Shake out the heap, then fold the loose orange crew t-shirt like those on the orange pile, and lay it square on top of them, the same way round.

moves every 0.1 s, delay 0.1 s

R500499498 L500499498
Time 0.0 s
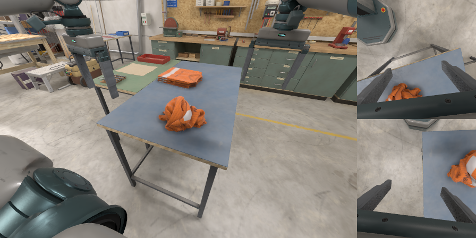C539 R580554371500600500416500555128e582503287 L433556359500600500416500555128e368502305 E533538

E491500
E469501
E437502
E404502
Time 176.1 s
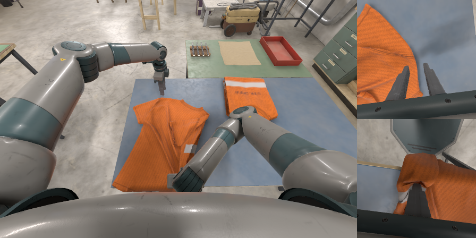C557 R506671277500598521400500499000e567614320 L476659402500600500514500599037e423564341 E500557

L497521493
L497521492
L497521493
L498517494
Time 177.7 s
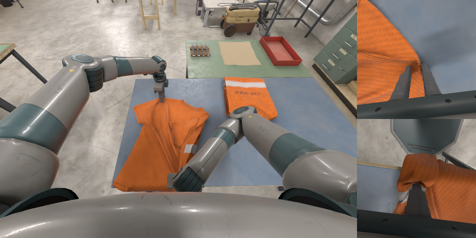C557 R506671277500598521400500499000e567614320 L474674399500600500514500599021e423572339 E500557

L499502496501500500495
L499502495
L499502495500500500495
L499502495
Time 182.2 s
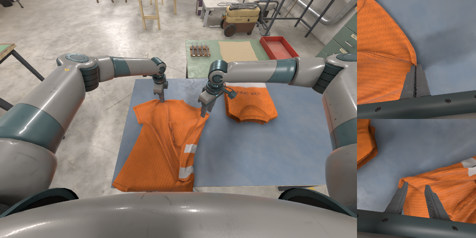C557 R539652358499600499429499429043e615564326 L474674396500600500513500599003e420571339 E500557

R511509532501484499500e492498505
R507505522501489500500e493500504
R503502511
hold
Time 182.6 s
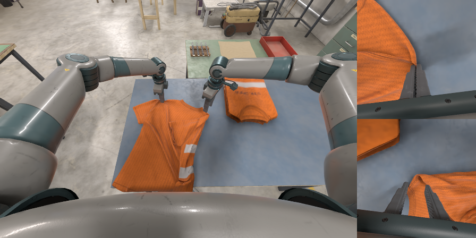C557 R542655368500600499443499418043e613563327 L474674396500600500513500599003e420571339 E500557

hold
hold
R500499499
R500501498
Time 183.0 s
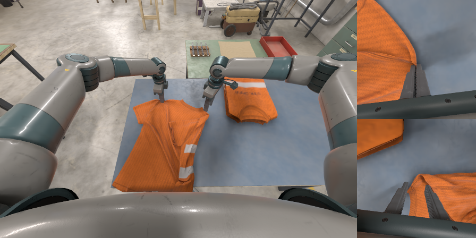C557 R543656369499600500443500418043e613564327 L474674396500600500513500599003e420571339 E500557

R500508496500503500500
R500517494500506500503
R500524493500509500500
R500526492500509500500
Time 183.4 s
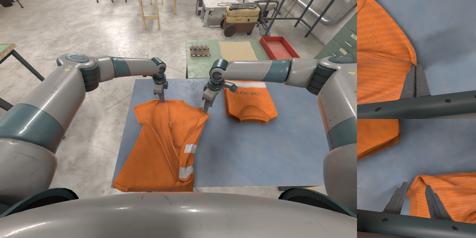C557 R543661368499600500438499421046e613567326 L474674396500600500513500599003e420571339 E500557

R499526492500509500500
R499525492500509500500
R500519494
R501513497
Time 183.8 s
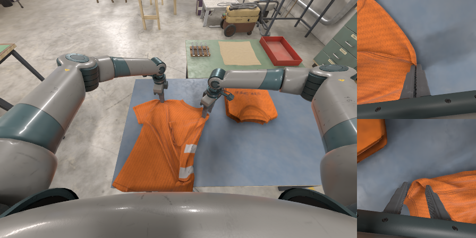C557 R543670365499600500430499428046e612573325 L474674396500600500513500599003e420571339 E500557

R500509499
R499508499
R499507499
R500507499e496501502
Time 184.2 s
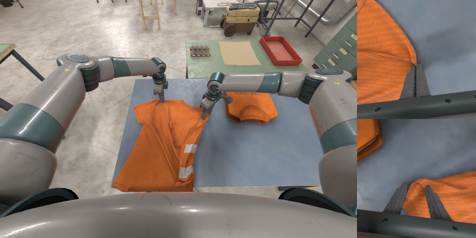C557 R543673365499600500430499428046e612575325 L474674396500600500513500599003e420571339 E500557

Re496501502
R500505500501500499494
R499505499
R499505498501501499493
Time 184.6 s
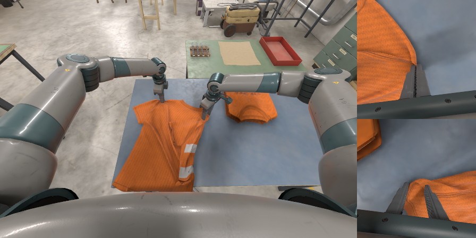C557 R542673365499600499430499428040e611574326 L474674396500600500513500599003e420571339 E500557

R498505498
R499505497501500499493
R498505497
R498505497501500500493
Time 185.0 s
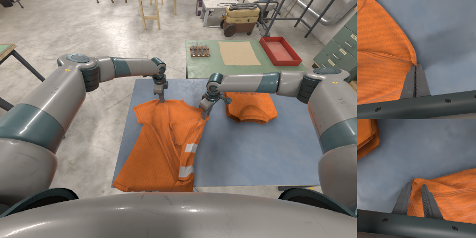C557 R542673365500600499430499429027e611574326 L474674396500600500513500599003e420571339 E500557

R498505496
R498505496501500500493
R497505496
R498505496501500499494
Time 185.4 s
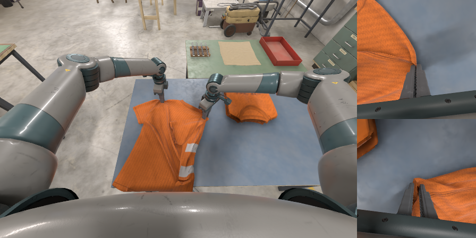C557 R541673364499600500430499429014e611574326 L474674396500600500513500599003e420571339 E500557

R497505496
R498505496
R497505495
R497505495500500500495
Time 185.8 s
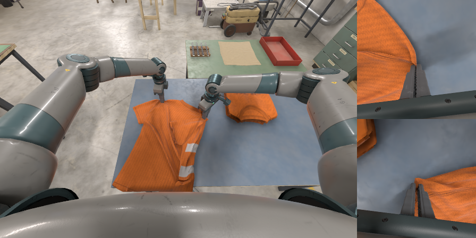C557 R540673363500600500430500429007e610574326 L474674396500600500513500599003e420571339 E500557

hold
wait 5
R499501498500499500500 L498497499
R499496499500498500500 L497493499500499500500e499494501
R499492500 L497489499500498500500
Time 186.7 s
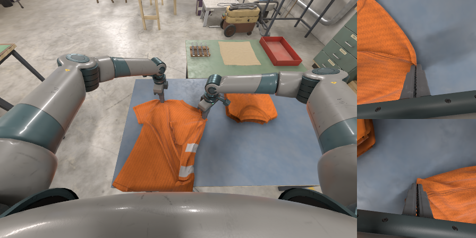C557 R540673363500600500430500429003e610574326 L473673396500600500513500599003e420570339 E500557

R498488501500498500500 L497486498500498500500
R498486502500498500500 L497486498500498500500
R499486503500498500500 L496486498500498500500
R499489509500496500500 L494490498500496500500
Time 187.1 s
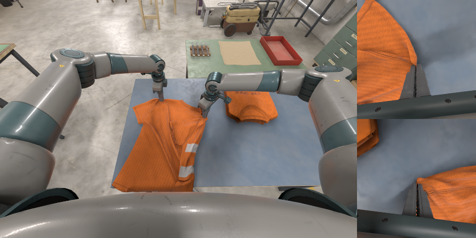C557 R539669363500600500432500427003e611572326 L472669395500600500511500599003e417566339 E500557

R498493516500494500500 L492494498500495500500
R497496520500493500500 L491496499500494500500
R497496521500493500500 L490496499500494500500
R497496521500493500500e487496507 L490496499500493500500
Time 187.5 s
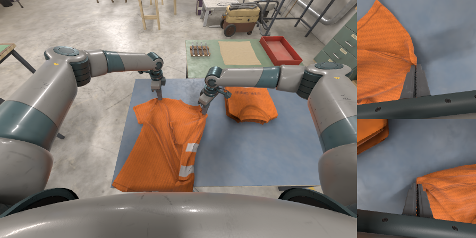C558 R539667369500600500437499422003e608571328 L470667395500600500505500600003e415565339 E500557

R497496521501493500500 L490496498500493500500
R497496521501493500500 L491496498500493500500
R498496521501493500500 L490496498500494500500
R497496521501493500500 L490496499500494500500
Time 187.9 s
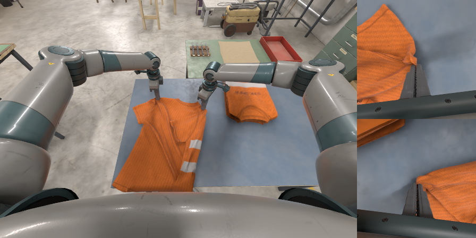C557 R538666377499600500444499417003e604570331 L467666395500600500496500600003e412564338 E500557

R497496521501493500500 L490496499500493500500
R497496521500493500500 L491496498500493500500
R497496521500493500500 L491496498500493500500
R497498521501494499500 L492498501500494500500
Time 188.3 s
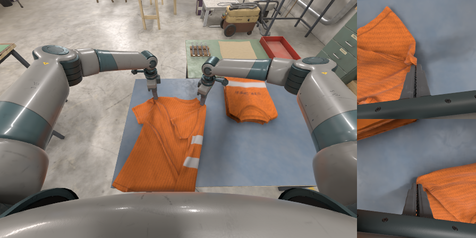C558 R537665385499600499451499413003e599570333 L463665395500600500488500599003e409564337 E500557

R496500520501495500500 L493500504500494500500
R495501520501495500500 L494501506500495500500
R495501520501495500500 L495502507501495500500
R495501519501495500500 L495502508501495500500
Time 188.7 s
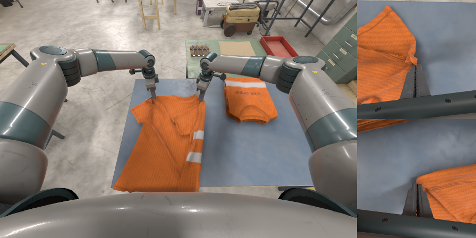C558 R536665392499600499457499410003e592571335 L461665397500600500482500598003e409564337 E500557

R495502519501496500500e475502507 L494502507501495500500
R495502519501496500500 L494501507500495500500
R495502519501496500500 L494501507500495500500
R495501519501495500500 L494502507500495500500
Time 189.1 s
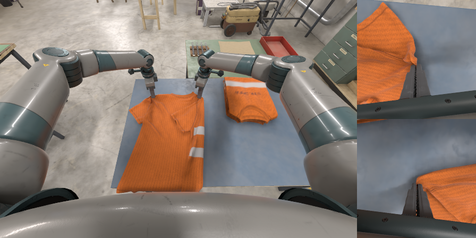C558 R534666400499600500462499407003e585571337 L459666400500600500476500597003e410566337 E500557

R495502517500495500500 L495502506500495500500
R497501512 L496501504
R499500505501499499500
hold
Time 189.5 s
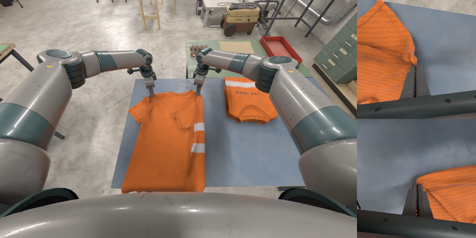C558 R533667405499600499466499406003e578573338 L457667402500600500471500596003e411567337 E500557

hold
hold
hold
hold
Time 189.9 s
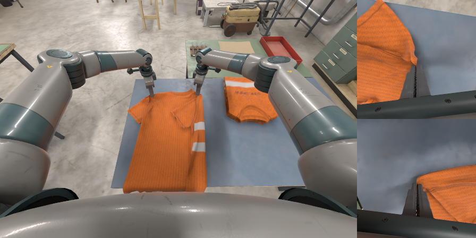C558 R533667406500600500466500406003e579573338 L457667402500600500471500596003e411567337 E500557

hold
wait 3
R499500504503500500500 L499500504503500500500e504499501
R497501509506500500500 L497501510506501500500
R495501513508500500500 L496501514508502500500
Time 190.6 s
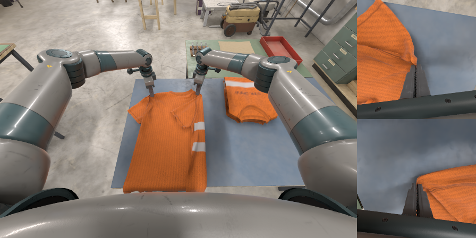C558 R532667407500600503466503406003e578573338 L457667404500600503471497596003e411566337 E500557

R495501514509500500500 L496501515509502500500
R495501514509499500500 L495501515509502501500
R496502513508499501500 L496502514509501500500
R496502511506500501500 L496502513506501500500
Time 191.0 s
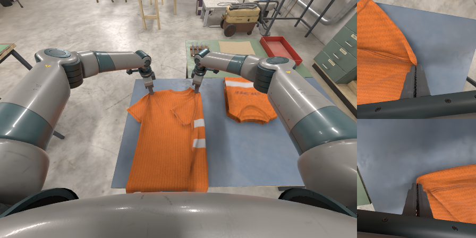C558 R530668412500599513467512406003e578573338 L455668410500599513473487596003e410566337 E500557

R498502509 L496503511
R498502508 L497503510
R499502508 L498504509
R498502507 L498503509
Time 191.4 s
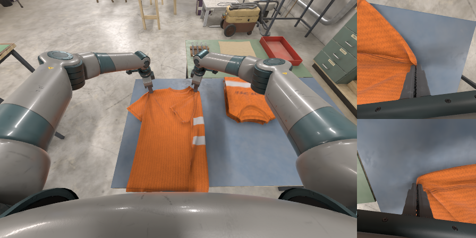C558 R530669416499599515466514407003e575575338 L454670414500599515474485595003e412568337 E500557

R498502506 L498503508501500501500
R499501504 L498501505
hold
R500499499
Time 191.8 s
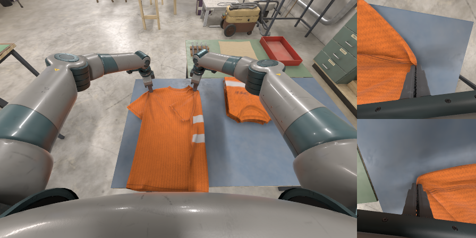C558 R529670418499599515466514407003e571576338 L453671416500599516474485595003e414570337 E500557

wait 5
L500498499
hold
hold
hold
R501499500500500500510 L500499500500500500510
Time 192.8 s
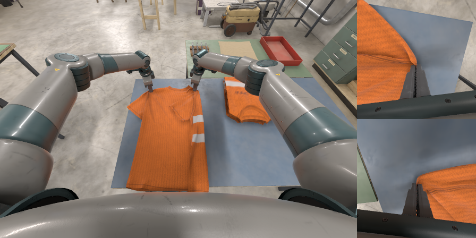C558 R529670418499599516466514407003e571576338 L453671416500599516474485595003e414570337 E500557

R501499502500500500516 L499499502500500500516
R501498503 L499498503
R502498503500500500509 L499498503500500500510
R502498502 L499498503
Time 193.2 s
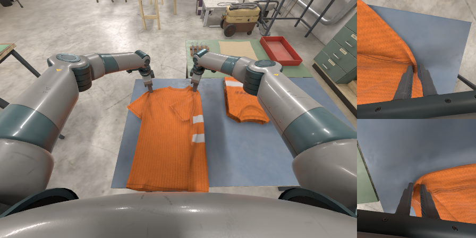C558 R529670420499599515466514407028e570576338 L453671418500599516474485595029e415570337 E500557

R502497501501500500503 L499497503500500500503
R501489500 L499489502
R502481499500500500503 L499481500501500500503
R502476498500500500500 L498475499
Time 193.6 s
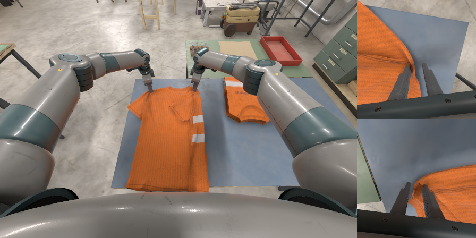C558 R530668420499599516466515407034e570575338 L452668419500599516474485595035e415569338 E500557

R502475497500500500503e505485503 L499474497500500500503e496485501
R502474497 L500473498e499484502
R502475495 L499474498500499500500
R506479487499504500500 L496480492499493499500
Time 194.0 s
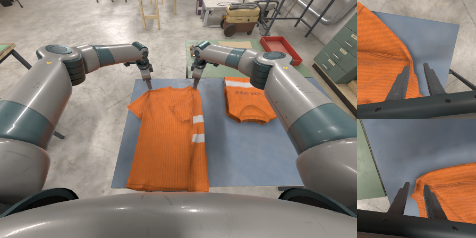C558 R530659420500599516466515407037e575568339 L452659419500599516474484595038e412562338 E500557

R508483478498509501500 L493486484498487499500
R510485472497513501500 L491490479497483499500
R510486470497514501500 L490491478497482499500
R510487470497514501500 L490492478497482498500
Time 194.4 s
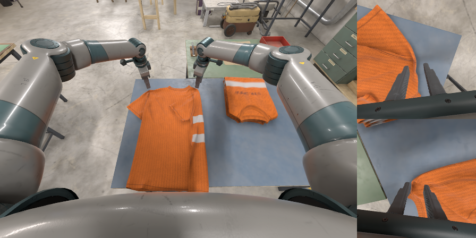C558 R533653412501599514454512412037e585564338 L449655413498599513457487589038e406559337 E500557

R510488470497514501503 L489492478498481498503
R510488470496514501500 L490492478498481498500e485492495
R510488470496514501500e520493494 L490492478497482499500
R510487470496514502500e520491494 L490492478497482498500
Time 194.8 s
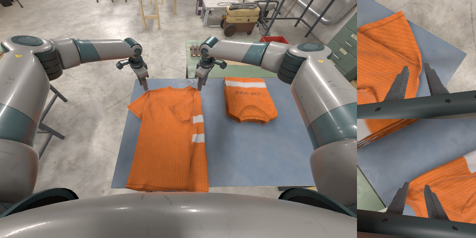C558 R537649402501599510439509421040e595561336 L445652406498599511437490577041e399555334 E500557

R511487470497514501500 L490492478497482498500
R510487470497514501500 L490491478497481498500
R509488470497514501500 L490492478497481499500
R510488470496514502500 L490492479497481499500
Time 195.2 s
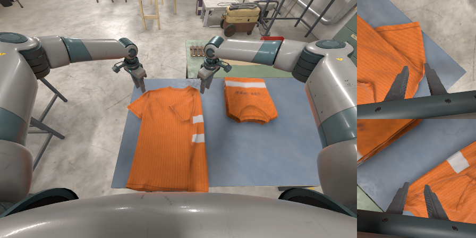C558 R540645391502600507426506433040e603558333 L442650398498600507421494561041e392552332 E500557

R510488470496514502503 L491492479497482498500
R510487470496514501500 L491492478497482498500
R510487470497514501500 L491491478497482498500
R509487471497513501500e517491492 L490492478497482499500e489494492
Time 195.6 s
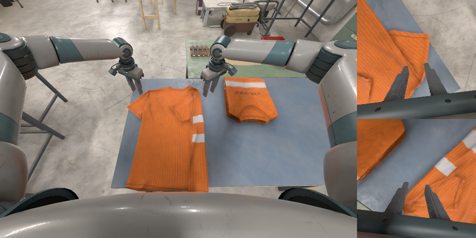C558 R544641381500600503415502447043e611556329 L438647391499600503409498541041e386551328 E500557

R509488472497513501500e517493491 L491492479497483499500
R506492480 L494495485498488499500
R503496489
R501498497499501500500
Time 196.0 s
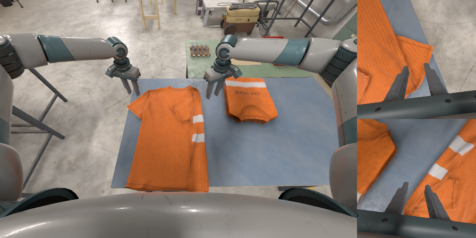C557 R546638374500600501410500457043e616554327 L436645386500600501403500526041e382548326 E500557

hold
L500499499
R498499497 L500499498500499500500
R486500486500502500500 L499500497500494500500
